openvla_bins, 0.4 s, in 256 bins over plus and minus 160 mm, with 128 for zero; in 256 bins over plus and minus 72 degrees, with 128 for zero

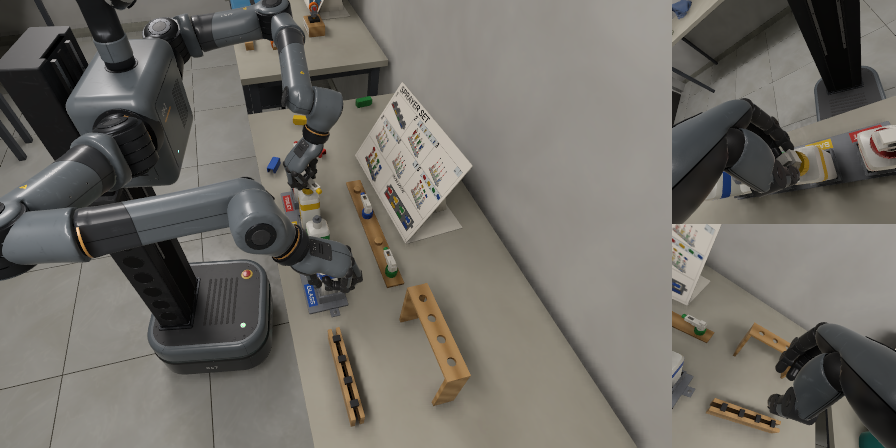R -11 104 745, 0 65 76, 100 -6 5, 28, tips 16 24 123, 26 69 124, 6 69 124, -13 40 66. L -79 -121 1083, 20 53 82, 81 -56 16, 17, tips 17 -29 124, 25 -63 125, 6 -61 125, -13 -42 57. Base. Camera 1720, 0 -65 -76

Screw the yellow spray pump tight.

128 128 128 128 128 128 75 128 128 128 128 128 128 128 128 128 128 128 128 129 119 117 128 99 93 90 128 136 128 129 120 128 128 120 128 128 129 131 128 128 128
